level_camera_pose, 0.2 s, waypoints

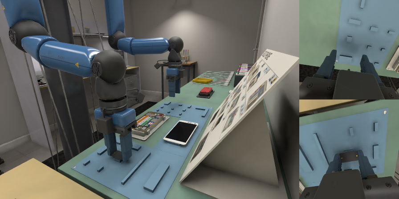R -92 260 367, 0 100 0, -87 0 50, 41. L 116 216 772, 0 100 0, -50 0 -87, 59. Base. Camera 282, -1 30 95, 100 4 0
R477565342500600500413500550041 L529554443500600500450500413059 B500500500

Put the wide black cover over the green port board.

R478561344500600500413500550037
